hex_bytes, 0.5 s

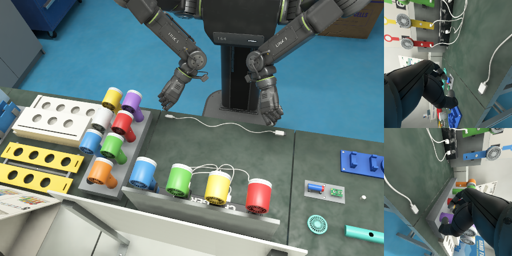R -181 804 641, -62 77 15, -25 -1 -97, 13, tips 14 21 91, 14 58 92, 6 37 62, -8 33 56, -18 33 50. L 206 797 535, 58 77 -26, 41 1 91, 16, tips 14 -19 90, 14 -59 92, 5 -36 62, -8 -34 55, -18 -32 50. Base. Camera 1701, -8 83 54, 99 10 0

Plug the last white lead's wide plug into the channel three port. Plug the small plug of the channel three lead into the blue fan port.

800800800800800800D588008008008008008008008008008008008008008008007C382A85677D7F074FCDC800800800800800800800800800800800800800800800800800800
